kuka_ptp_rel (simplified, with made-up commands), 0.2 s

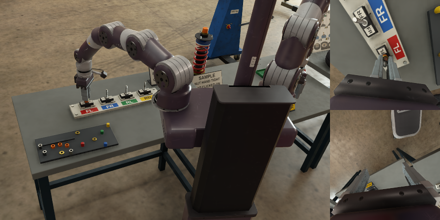R joints 40 17 21 127 0 14 -40, 270 -365 229, 0 0 -100, 0 100 0, 94. L joints 39 75 11 51 0 43 33, 471 514 68, 0 -1 -100, -95 31 0, 15. Torso joints 889. Base. Camera -859 378 1013, 78 -15 -60, -12 -99 9

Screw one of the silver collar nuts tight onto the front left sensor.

L: PTP_REL {A1 0.06, A2 -0.13, A3 0.11, A4 0.15, A5 0.12, A6 -0.22, A7 -0.42}
L: GRIP(27.2)
